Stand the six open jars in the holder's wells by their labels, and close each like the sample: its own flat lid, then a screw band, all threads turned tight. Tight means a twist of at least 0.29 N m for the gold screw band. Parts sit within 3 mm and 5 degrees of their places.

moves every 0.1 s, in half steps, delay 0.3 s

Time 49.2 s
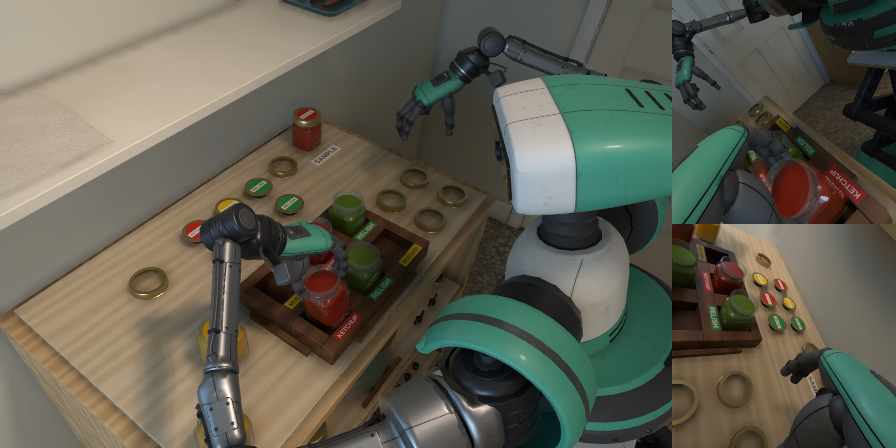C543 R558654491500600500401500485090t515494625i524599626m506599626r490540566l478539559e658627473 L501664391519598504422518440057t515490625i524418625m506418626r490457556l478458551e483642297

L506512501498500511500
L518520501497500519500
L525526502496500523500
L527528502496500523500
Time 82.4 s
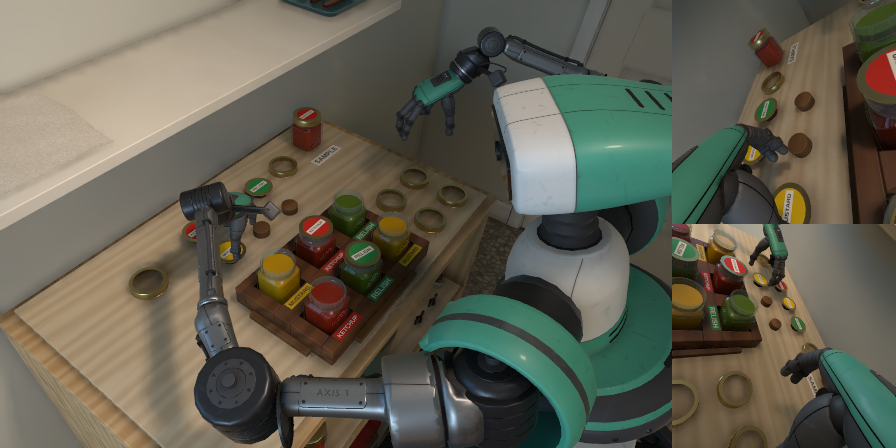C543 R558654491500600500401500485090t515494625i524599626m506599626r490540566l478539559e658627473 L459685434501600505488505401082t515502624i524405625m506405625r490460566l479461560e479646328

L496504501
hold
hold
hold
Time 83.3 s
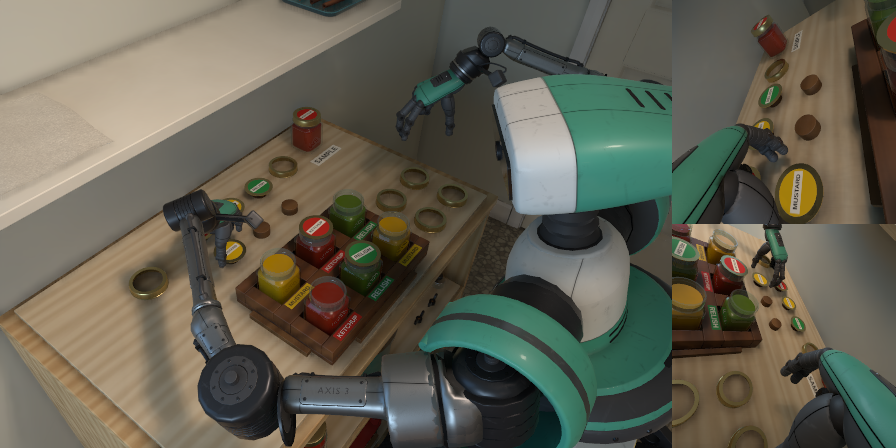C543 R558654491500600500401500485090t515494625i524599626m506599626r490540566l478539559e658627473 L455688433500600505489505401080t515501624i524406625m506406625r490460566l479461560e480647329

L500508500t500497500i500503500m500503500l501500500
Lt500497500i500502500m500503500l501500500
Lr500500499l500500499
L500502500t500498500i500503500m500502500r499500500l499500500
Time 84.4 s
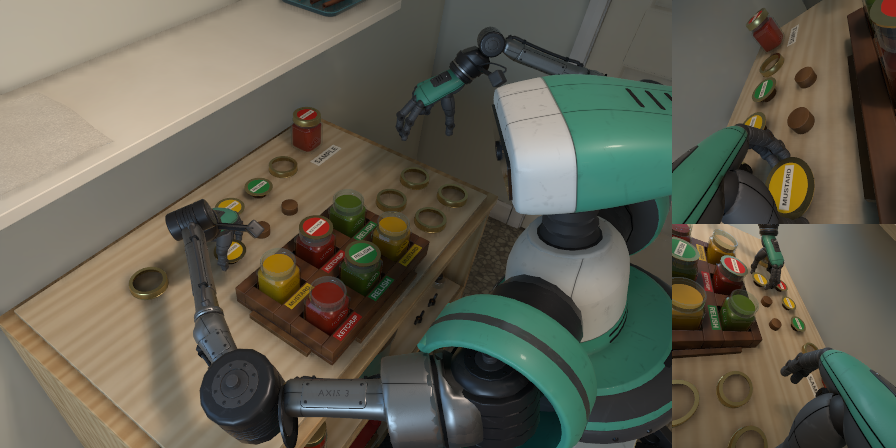C543 R558654491500600500401500485090t515494625i524599626m506599626r490540566l478539559e658627473 L455692433501600505489505401062t515492624i523414626m506415626r490460566l479461560e480649329

L500492500i500501500r500499499
L502480498
L511464490t500498500
L521450478
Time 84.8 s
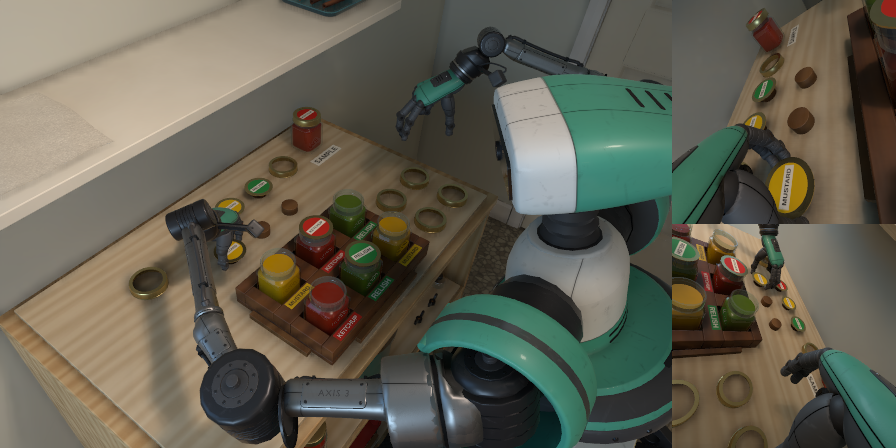C543 R558654491500600500401500485090t515494625i524599626m506599626r490540566l478539559e658627473 L455692433501600505489505401061t515491624i524414626m506415626r490460564l479461558e480649329

L533438464i500501500
L543430454e495466444
L551430449i500502500
L554434447
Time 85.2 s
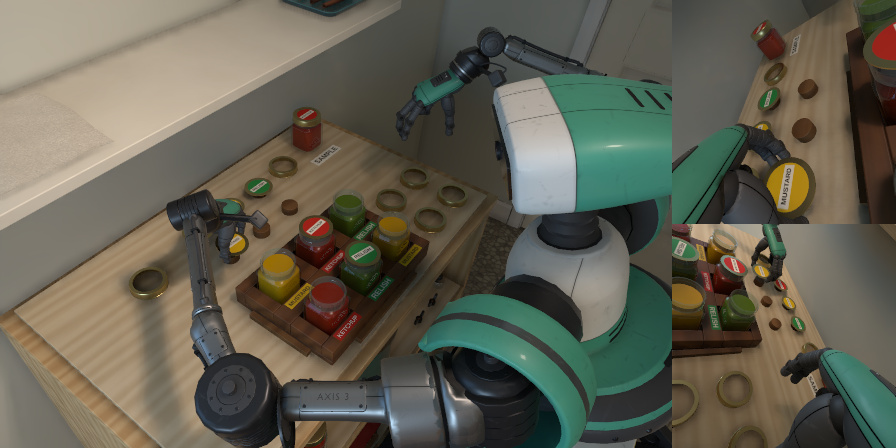C543 R558654491500600500401500485090t515494625i524599626m506599626r490540566l478539559e658627473 L460680428500600505489505401060t515491624i524414626m506416626r490459564l479461558e479645324

L560444444
L561456441t501498500
L560476448
L556492456500500498500
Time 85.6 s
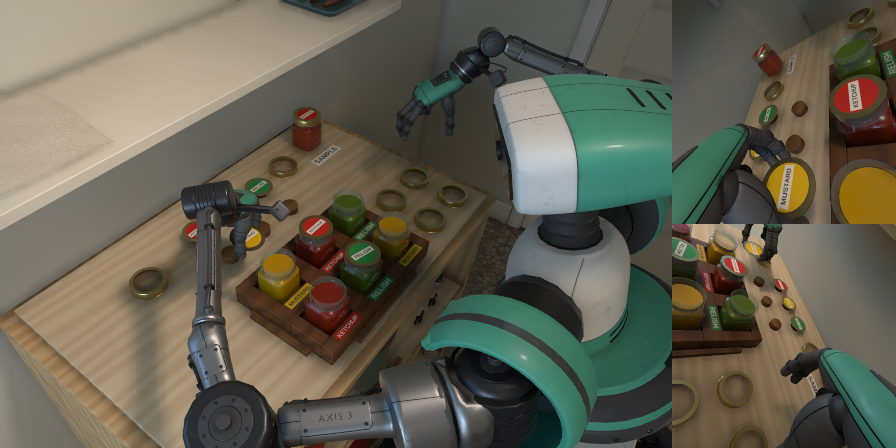C543 R558654491500600500401500485090t515494625i524599626m506599626r490540566l478539559e658627473 L470667418500600506489505401060t515491624i524415626m506416626r490459564l479461558e479640311

L542504469t500499500
L525506482i500501500
L511506492
Lr500500501
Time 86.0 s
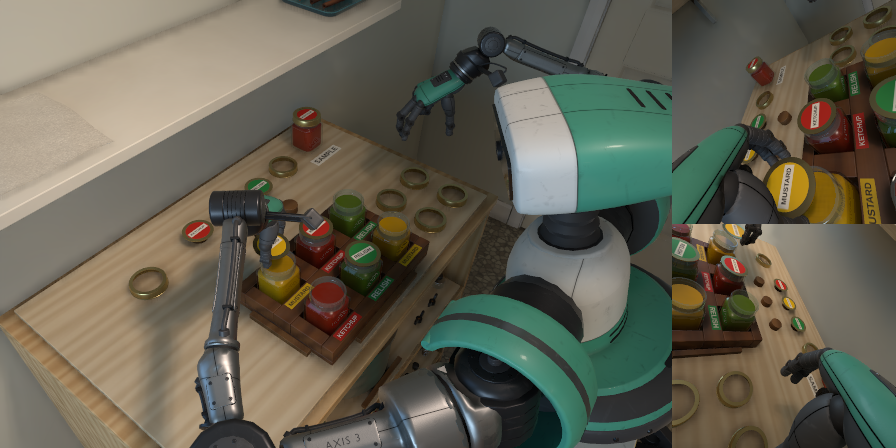C543 R558654491500600500401500485090t515494625i524599626m506599626r490540566l478539559e658627473 L482664409500600506489506401060t515490624i524415626m506416626r490459564l479461558e482638301

Ll500500501
hold
L500504500
L500518500e501496494
L498532498
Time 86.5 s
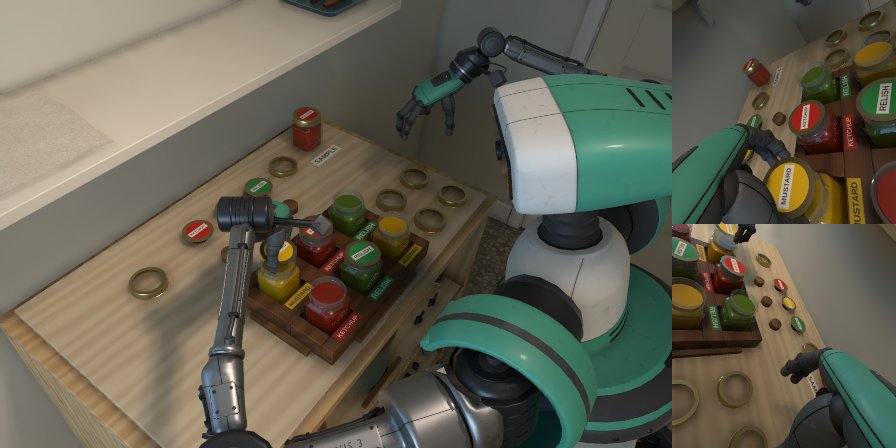C543 R558654491500600500401500485090t515494625i524599626m506599626r490540566l478539559e658627473 L483665408501600505489505401060t515491624i524415626m506416626r490459564l478461558e482638300

L498530498
L500522498
L500514500
L500512500
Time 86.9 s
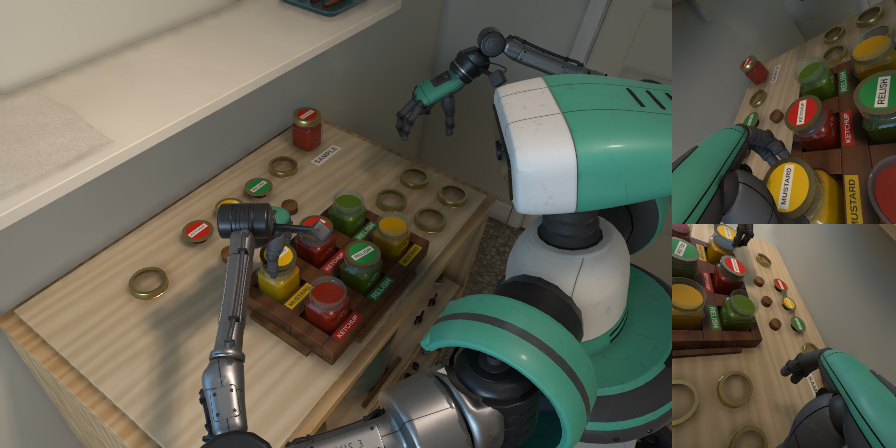C543 R558654491500600500401500485090t515494625i524599626m506599626r490540566l478539559e658627473 L483669408501600505489506401060t515491624i524415626m506416625r490459565l478461559e482639299

Lm500502500
Lt499498500l501500499
Lr500500499
hold
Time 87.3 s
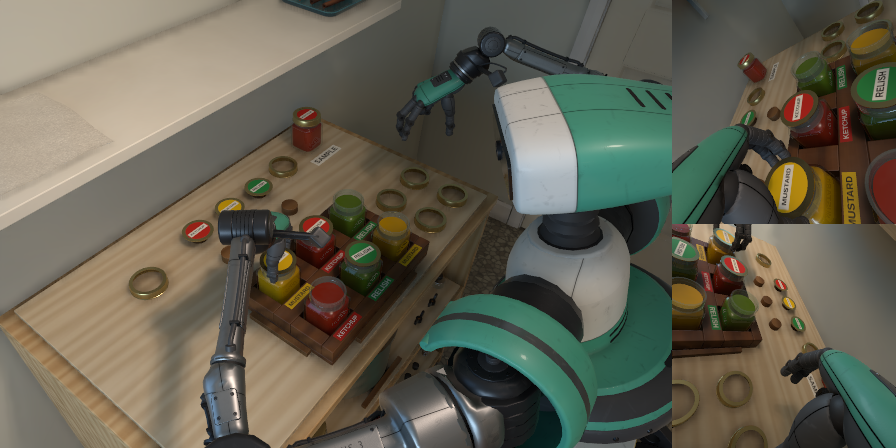C543 R558654491500600500401500485090t515494625i524599626m506599626r490540566l478539559e658627473 L483671408501600505489505401061t515491624i524415626m506415626r490459565l478461559e483640299

Lt500498500
Lt500499500m500501500
Lt500501500i500499500m500499500r500500501
L500500500t500502500i500498500m500498500
L500496500t500503500i500497500m500498500
L502488500t500503500i500497500m500497500
L500478500t500507500i500493500m500494500l500500501
L488464512t500508500i500493500m500492500r500500501
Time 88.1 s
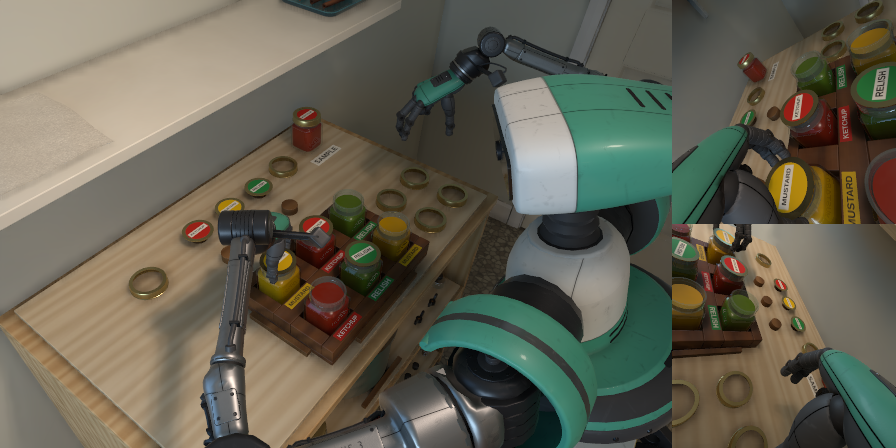C543 R558654491500600500401500485090t515494625i524599626m506599626r490540566l478539559e658627473 L483670408501600505489505401065t515493624i524412626m506413626r490459565l479461558e483639299

L472456529500496500500l500500502
L458470551500484500500l500500501
L449490571500472500500
L447514584500466500500e486492577
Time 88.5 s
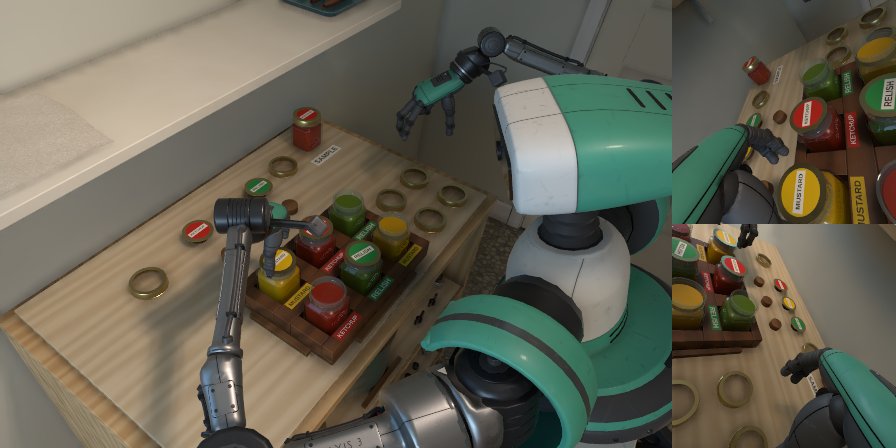C543 R558654491500600500401500485090t515494625i524599626m506599626r490540566l478539559e658627473 L479662412501600505491506401080t515501624i524405626m506405626r490459565l479461559e481638303

L448530590500462502500
L452542591500462502500
L456550590500462502500
L456554590500462502500
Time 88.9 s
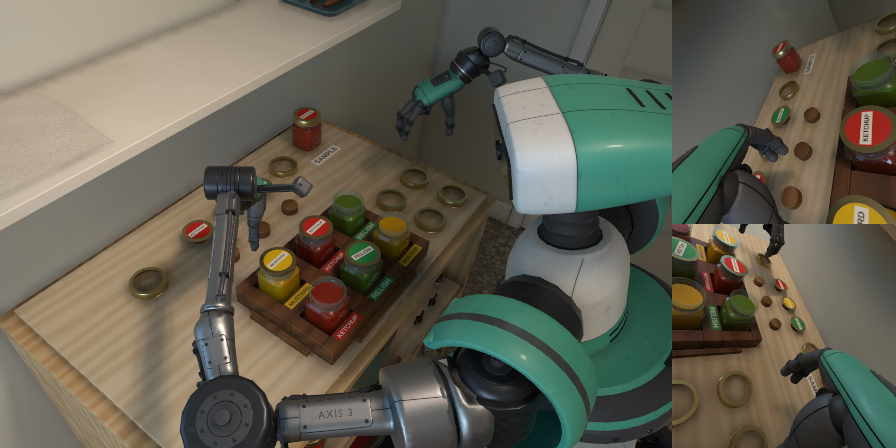C543 R558654491500600500401500485090t515494625i524599626m506599626r490540566l478539559e658627473 L469664427500600505512505401081t515501624i524405626m506405626r490459566l479461559e478637318

L458556590502464502500
L458556590502464502500
L460554588503464504500e528502599
L464550579501468504500e534500594
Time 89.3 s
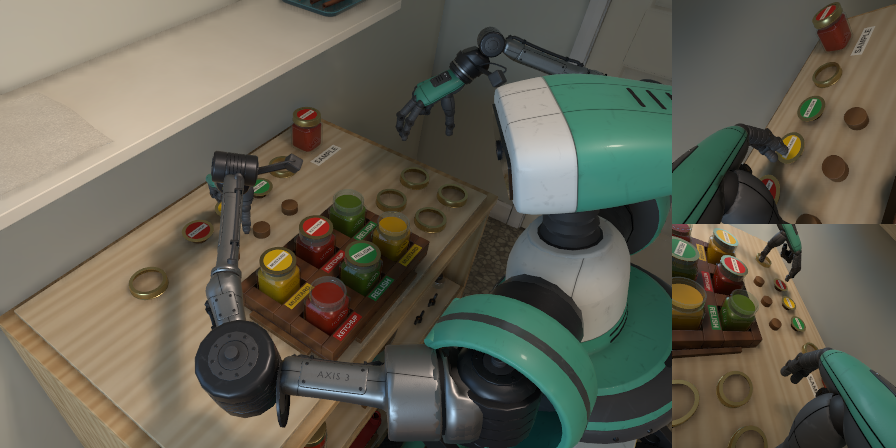C543 R558654491500600500401500485090t515494625i524599626m506599626r490540566l478539559e658627473 L458676448499600504541504409081t515501624i524405626m506405626r490459566l479461559e480639338

L469544568501472504500e538502587
L477536546500480502500e535502565
L486522529502488502500e525500541
L494512511502494502500e511500518
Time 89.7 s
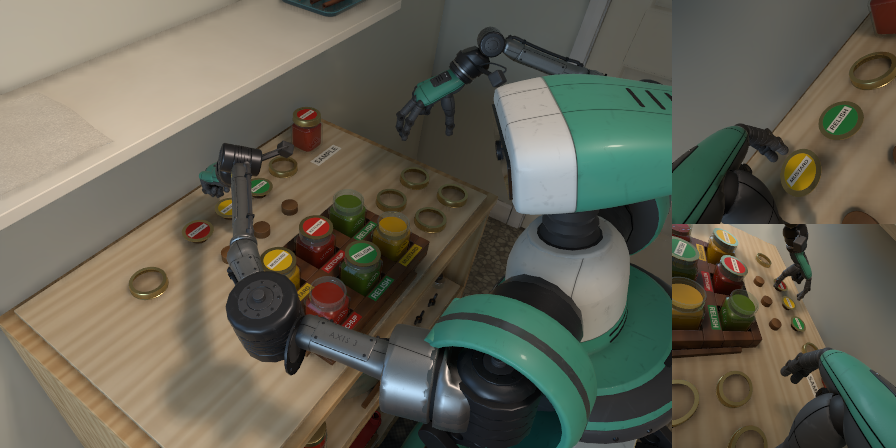C543 R558654491500600500401500485090t515494625i524599626m506599626r490540566l478539559e658628473 L451685464497600504559505420081t515501624i524405626m506405626r490459566l479461559e487640358

hold
hold
hold
L500516502t500494500i500505500m500505500
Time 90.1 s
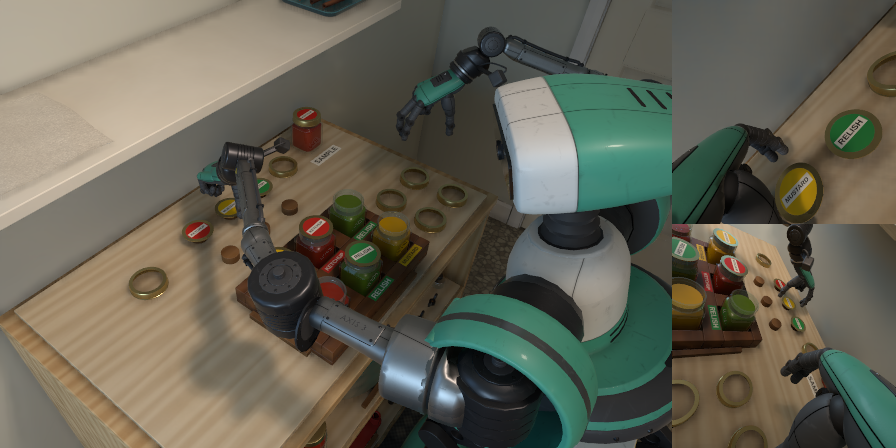C543 R558654491500600500401500485090t515494625i524599626m506599626r490540566l478539559e658627473 L450687466497600504562505422081t515501624i524405626m506405626r490459566l479461559e490641363

L500530502t500489500i500510500m500511500
L500530500t500497500i499500500m500501500
L500518500t500498500i499500500m500501500r500500499l500500499
L500510500t500497500i500503500m500503500r500500501l500500501
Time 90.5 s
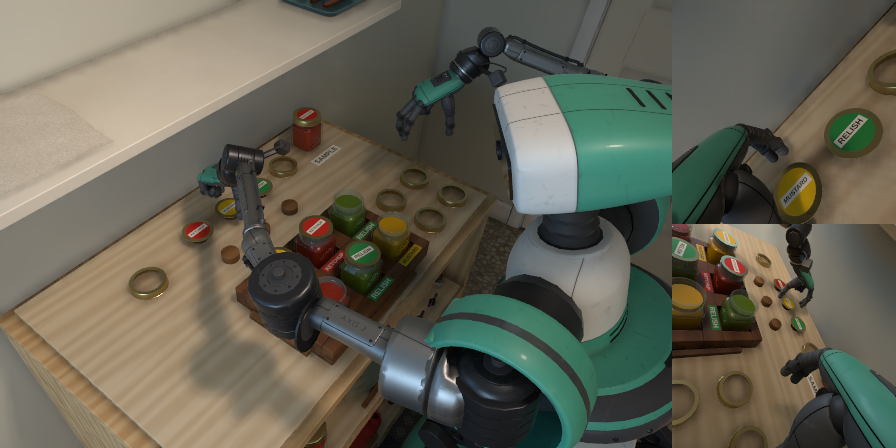C543 R558654491500600500401500485090t515494625i524599626m506599626r490540566l478539559e658627473 L450691467497600504562506422068t515494624i524412626m506412626r490459566l479461559e491642363

Li500503500m500505500
Li500503500m500505500l500500501
Lt500499500i500499500m500501500
Lt500498500i500501500r500500499l500500499
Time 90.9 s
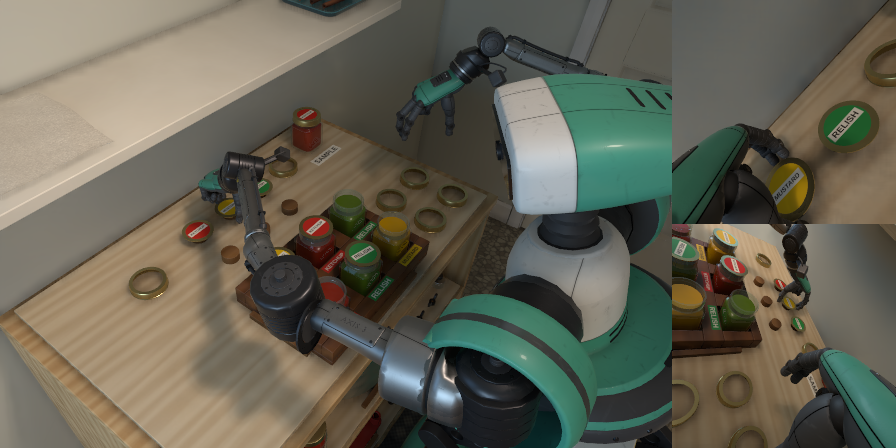C543 R558654491500600500401500485090t515494625i524599626m506599626r490540566l478539559e658627473 L450692467497600505562506422064t515492624i524413626m506414626r490459566l479461560e491643364

Lr500500498l501500498
hold
Lm500501500r500500498
hold
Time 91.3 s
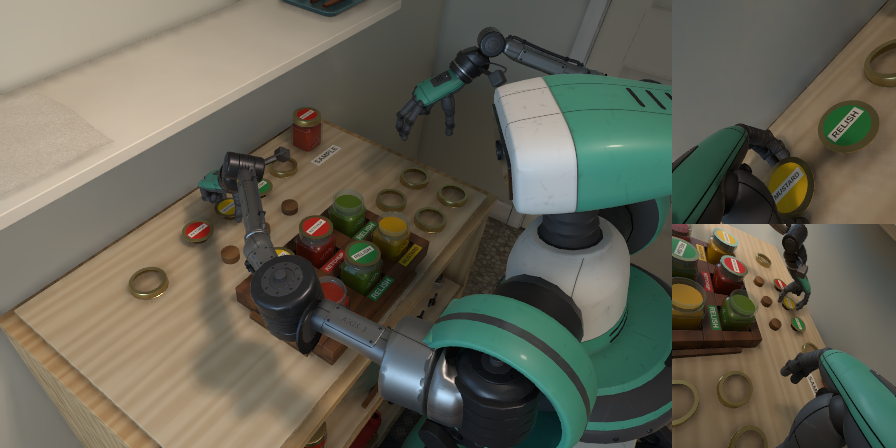C543 R558654491500600500401500485090t515494625i524599626m506599626r490540566l478539559e658627473 L450692467497600505562506422062t515491624i524413626m506414626r490459566l478461559e491643364

Lm500502500l500499499
L500500500
L502490500t500498500
L506478497500502500500i500501500
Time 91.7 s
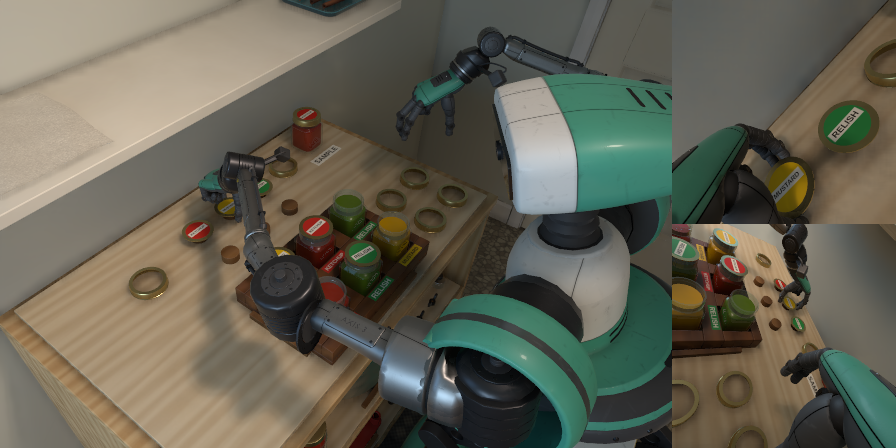C543 R558654491500600500401500485090t515494625i524599626m506599626r490540566l478539559e658627473 L450692467497600505562506422062t515491624i524413626m506414626r490459564l479461558e491643364

L523466492500508500500
L546458486498516500500
L570454481498522500500m500501500
L585456474500524498500i500501500e472484452
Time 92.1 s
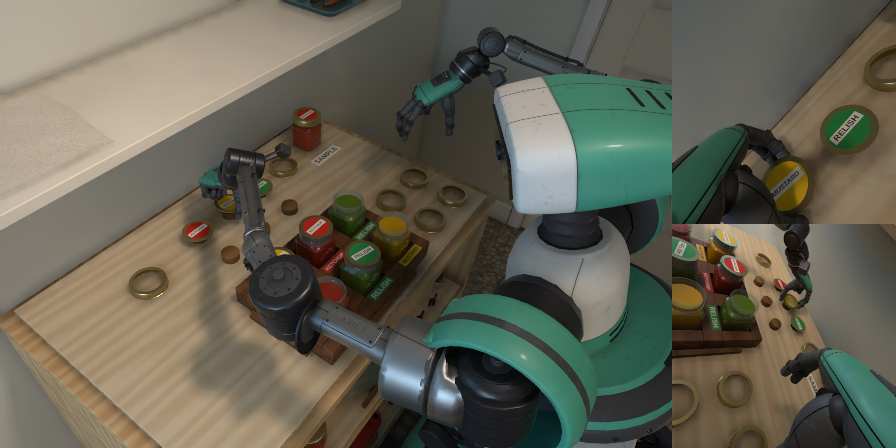C543 R558654491500600500401500485090t515494625i524599626m506599626r490540566l478539559e658627473 L452688466497600505561506421060t515490624i524413626m506416626r490459564l479460557e489642362

L594458470500524498500e474482454
L596462470500524498500t500498500e482484462
L599462472500524498500t500499500
L599462472498526500500
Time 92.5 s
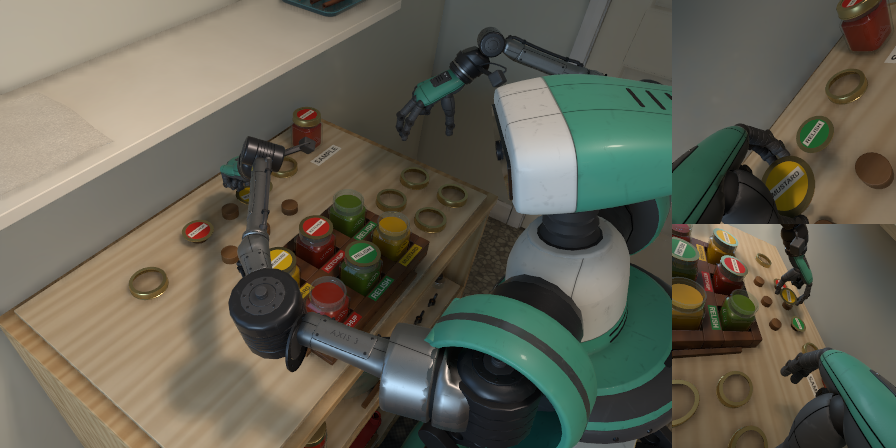C543 R558654491500600500401500485090t515494625i524599626m506599626r490540566l478539559e658628473 L468678461497600505547506412059t515490624i524414626m506416626r490459564l479460557e484639352

L599464472498526500500
L598466470500526498500l500501501
L598472468500524498500r500500501e494486487
L599476464498524498500e494484491
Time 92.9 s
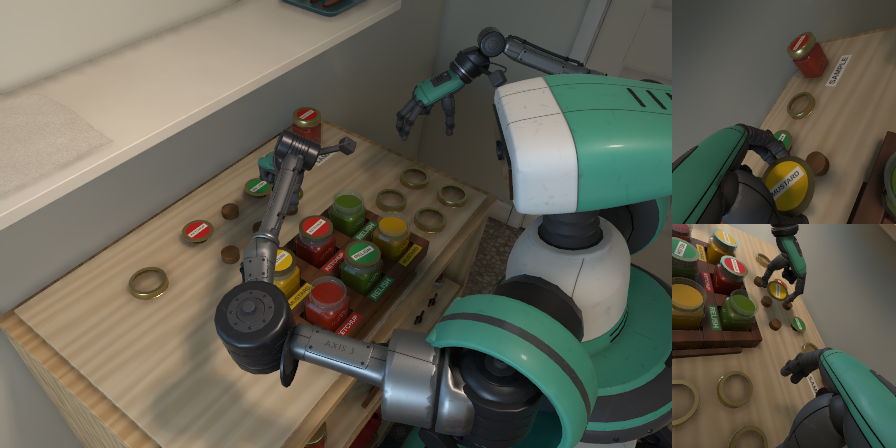C543 R558654491500600500401500485090t515494625i524599626m506599626r490540566l478539559e658627473 L489670455497600505530506405059t515489624i524414626m506417626r490459564l479460557e482637346

L601482461498526498500e497490492
L601490459500526498500e499494494
L598496458500524498500
L597500458500524500500
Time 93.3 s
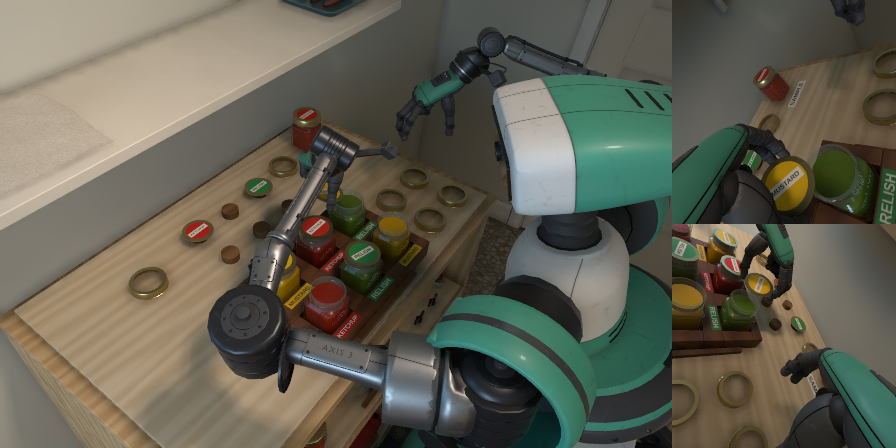C543 R558654491500600500401500485090t515494625i524599626m506599626r490540566l478539559e658628473 L510665448499600505513505401059t515489624i524414626m506417626r490459565l479461558e481635343

L589502461500522500500
L574504468500520498500
L551506478498514498500
L532506487498508500500
